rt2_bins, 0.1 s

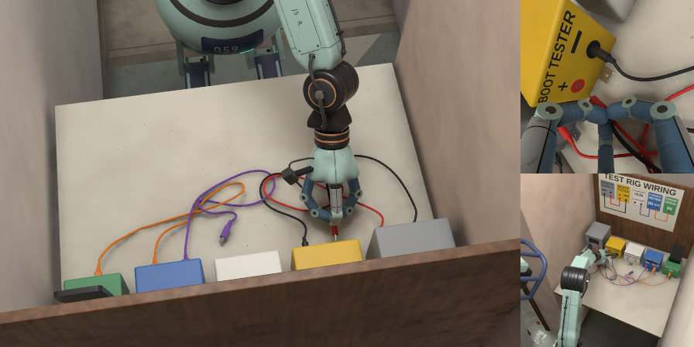R 603 106 40, 62 -5 -79, -78 7 -62, 1, tips 0 -7 129, 9 3 133, -9 3 133. Base. Camera 1126 -98 1328, -44 6 -90, 16 99 -1

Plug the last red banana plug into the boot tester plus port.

0 128 128 128 128 128 130 255 128 128 128 128 128 128 128 128 128 128 128 128
